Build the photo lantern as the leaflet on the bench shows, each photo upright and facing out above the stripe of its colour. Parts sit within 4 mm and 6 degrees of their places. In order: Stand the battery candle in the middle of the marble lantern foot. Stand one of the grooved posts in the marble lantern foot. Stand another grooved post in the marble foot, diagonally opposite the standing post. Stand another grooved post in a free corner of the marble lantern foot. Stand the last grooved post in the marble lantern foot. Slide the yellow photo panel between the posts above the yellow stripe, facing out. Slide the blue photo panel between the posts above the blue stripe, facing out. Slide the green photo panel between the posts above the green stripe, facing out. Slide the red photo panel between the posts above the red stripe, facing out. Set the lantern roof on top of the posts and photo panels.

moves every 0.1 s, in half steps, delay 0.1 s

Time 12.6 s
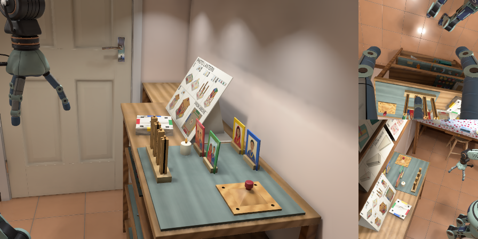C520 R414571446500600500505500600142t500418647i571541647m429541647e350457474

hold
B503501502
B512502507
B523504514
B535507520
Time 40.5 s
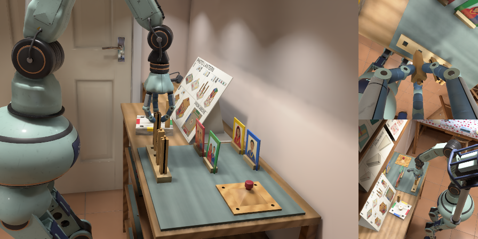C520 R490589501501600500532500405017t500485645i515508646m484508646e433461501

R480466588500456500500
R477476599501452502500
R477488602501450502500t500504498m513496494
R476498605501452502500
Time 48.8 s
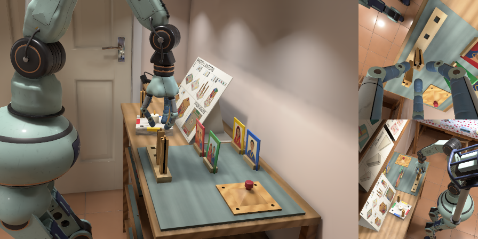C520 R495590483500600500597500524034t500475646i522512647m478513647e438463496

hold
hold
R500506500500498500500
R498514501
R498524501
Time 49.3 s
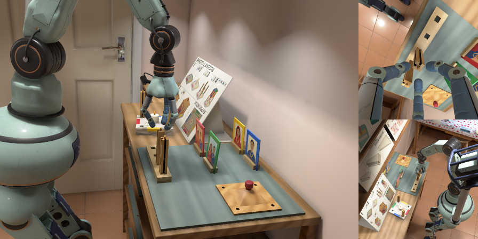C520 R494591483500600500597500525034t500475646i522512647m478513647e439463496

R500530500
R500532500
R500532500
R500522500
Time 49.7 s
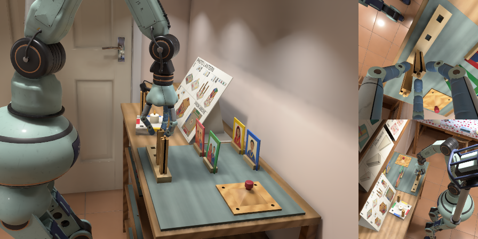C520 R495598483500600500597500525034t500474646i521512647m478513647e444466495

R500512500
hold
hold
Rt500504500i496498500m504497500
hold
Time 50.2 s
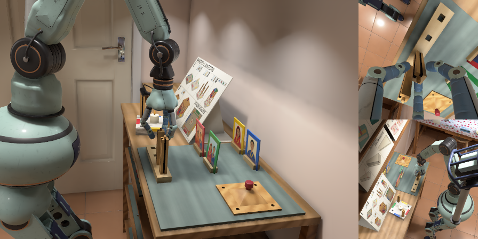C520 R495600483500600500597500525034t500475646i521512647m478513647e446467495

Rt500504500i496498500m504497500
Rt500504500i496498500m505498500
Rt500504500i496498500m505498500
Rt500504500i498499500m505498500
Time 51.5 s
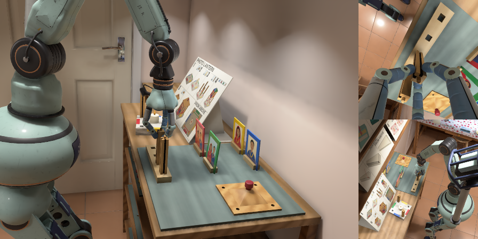C520 R495600483500600500597500525017t500485646i516507646m485507647e446467495

R500486500m513495494
R499472503i487496494
R497458507500506500500
R495450515500514500500
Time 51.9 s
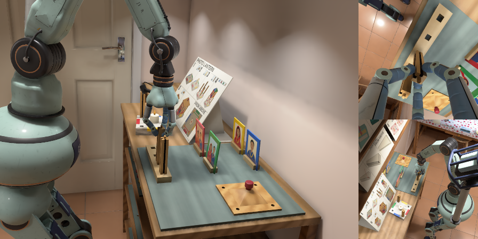C520 R494596483500600500597500524017t500485646i516508646m485507647e441464496

R488448541500532500500
R482452568500552500500
R474464587500564500500i486497494m513496494
R472476598501570502500
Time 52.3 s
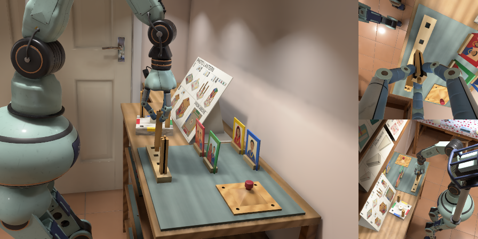C520 R491585494501600500600499495017t500485646i516508646m485507647e430460500

R470490602501570502500
R471502604503566501500
R471510604503564501500
R470512602503564501500
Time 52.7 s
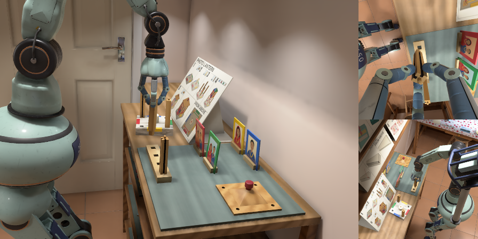C520 R485583516500600499584499446017t500486645i516508646m485508647e426459505

R468514603502564499500
R469514605503564501500
R471518601503564501500
R473522595503564501500
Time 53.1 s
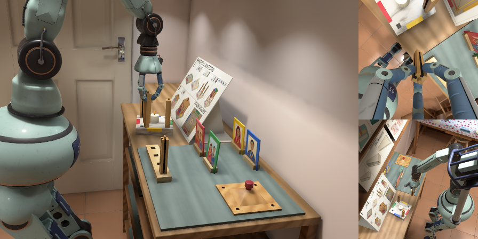C520 R478586539500600499549499413017t500486645i516508646m485508647e428460511

R476524581503556501500
R482522566503544501500
R487518546503532501500
R492514529502522499500
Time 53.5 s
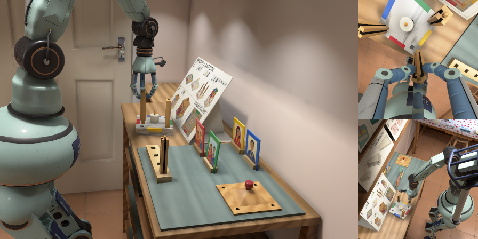C520 R474591555500600499513499401017t500486645i516508646m485508647e432463518

R495506515
R498502504
R500500500501500502500
Rt500504498i486497494m514497494
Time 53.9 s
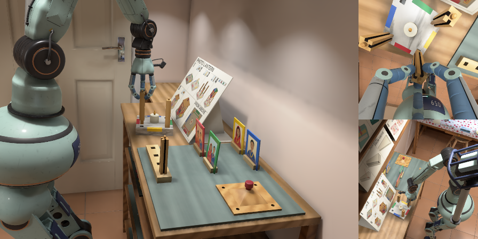C520 R473592558500600500506500400017t500486645i516508646m485508647e432463519

hold
hold
R499504503496498500500
R500508504492498498500
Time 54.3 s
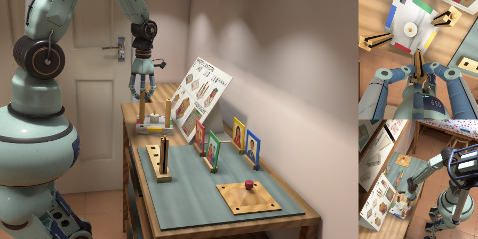C520 R473592558500600500506500400017t500486645i516508646m485508647e433464520

R500510504494498499500
R499508503
R500504500
hold
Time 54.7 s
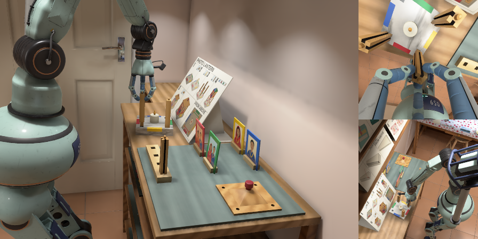C520 R473594558500600496507496400017t500486645i516508646m485508647e434464522

Ri486498494
hold
hold
Ri486497494
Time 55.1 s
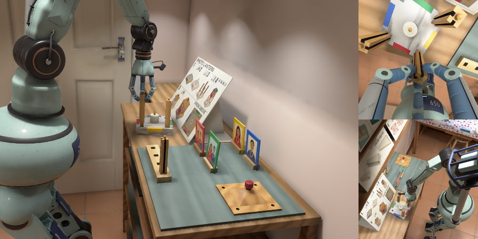C520 R473594558500600496507496400017t500486645i516509646m485508647e434464522

R499502498
R499506498
R500508500m515497493
R500512500t500503498
R500516500
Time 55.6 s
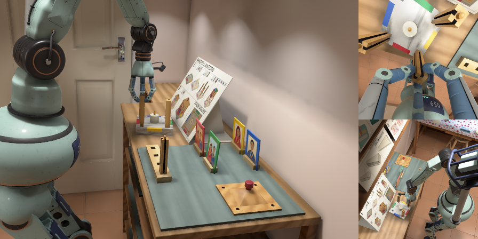C520 R473596558500600496507496400017t500486645i516509646m485508647e435465523

R500516500
R500514500t500503499
R500512500
R500508500
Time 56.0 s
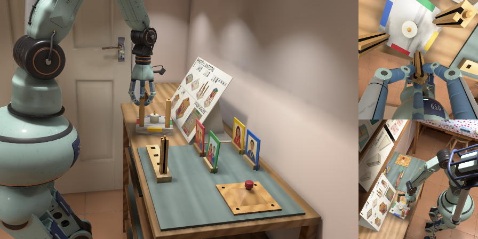C520 R473599558500600496507496400017t500486645i516509646m485508647e437467524

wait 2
Rt500501499i493499497m508499497
Rt500499500i499500500m501500500
Rt500498500i502501500m498501500
Rt500496500i503502500m497502500
R500502500t500493501i505504500m494504500
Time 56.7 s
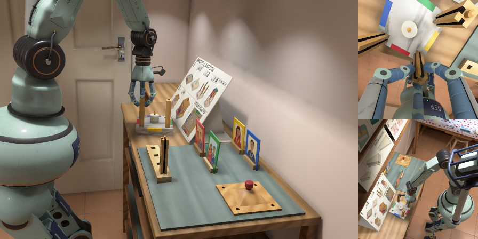C520 R473600558500600496507496400022t500483645i518510647m483509647e437467524

Rt500493501i505504500m494504500
Rt500495501i502502500m496503500
Rm499501500
Rt500498500
hold
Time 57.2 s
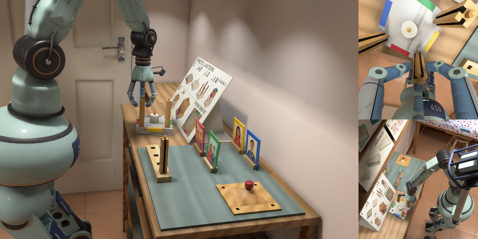C520 R473600558500600496507496400034t500475646i522513647m478512647e437467525

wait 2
R500488500
R500474500
R501458497
R502448492
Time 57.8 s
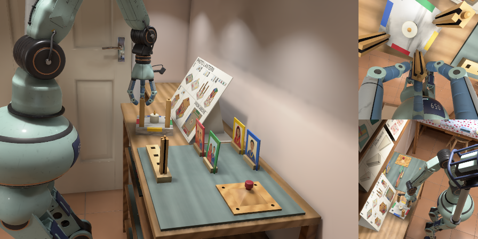C520 R473596558500600496507496400034t500475646i522513647m478512647e434464522

R508442479
R512446459498498501500
R521458435500496500500
R528474414500496500500
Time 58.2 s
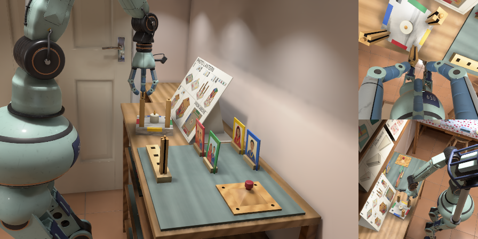C520 R475584551500600496508496400034t500475646i522513647m478512647e427460512

R529488404500496500500
R529498404500496500500
R530506401498494501500
R530510401498494501500
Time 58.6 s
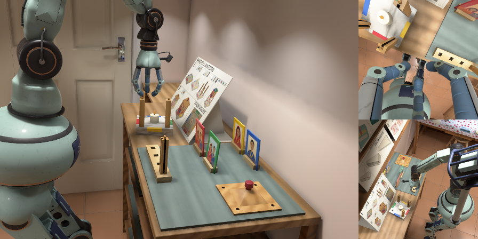C520 R481582530500600498512498401034t500475646i522513647m478512647e425459506

R530512398500494500500
R529512399499492498500
R529512399499492498500
R530512401500492500500
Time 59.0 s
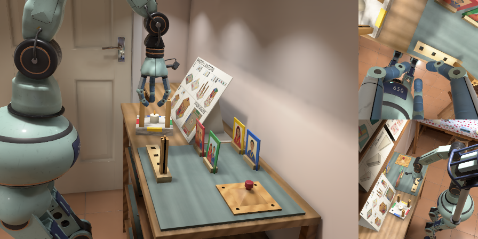C520 R487584509500600499517499401034t500475646i522513647m478512647e428459502

R530514398500494500500
R529516399500494500500
R525516401497494499500
R524516407497496499500
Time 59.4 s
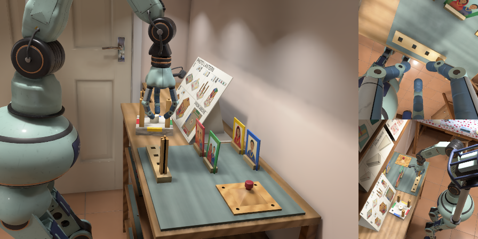C520 R493587487500600501522501402034t500475646i522513647m478512647e436462497

R521514421
R517512437500498500500
R510510456
R505506471497498499500
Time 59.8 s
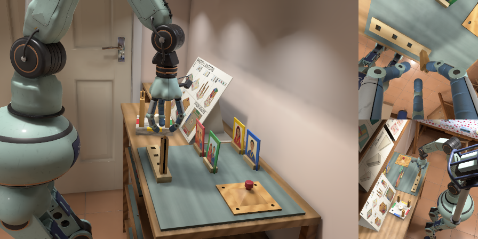C520 R497589471500600501523501403034t500475646i522513647m478512647e441465491

R503504486497498499500
hold
hold
hold
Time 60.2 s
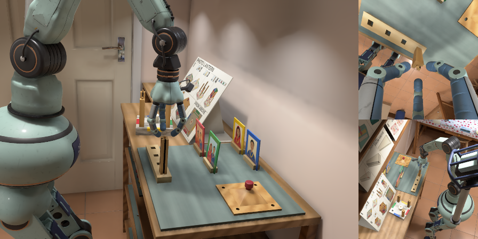C520 R498590468500600500524500403034t500475646i522513647m478512647e442465490

R502506503
R502514506500498500500
R500524504
R500530500
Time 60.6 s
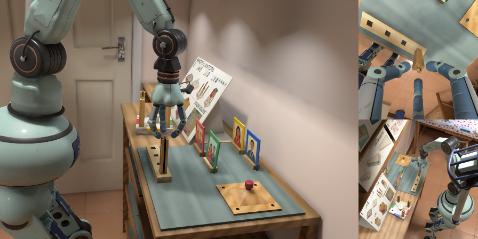C520 R498593469500600500525500403034t500475646i522513647m478512647e444466490

R500532500
R500530500
R500522500
R500512500
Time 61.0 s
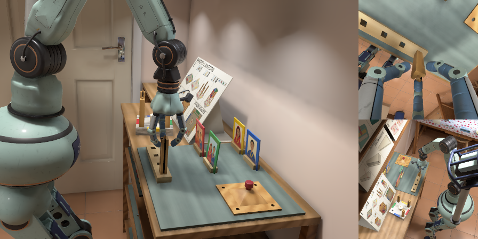C520 R498599469500600500525500403034t500475646i522513647m478512647e448469489

hold
hold
R500500500t500504500i496497500m505497500
hold
Rt500504501i495497500m505497500
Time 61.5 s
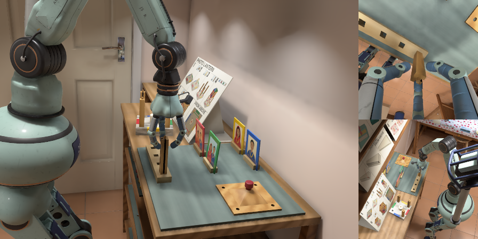C520 R498600469500600500525500403030t500477646i520512647m480511647e449469489

Rt500504501i495497500m505497500
Rt500505500i495498500m505497500
Rt500506499i499500499m501500499
Rt500506499i500501499
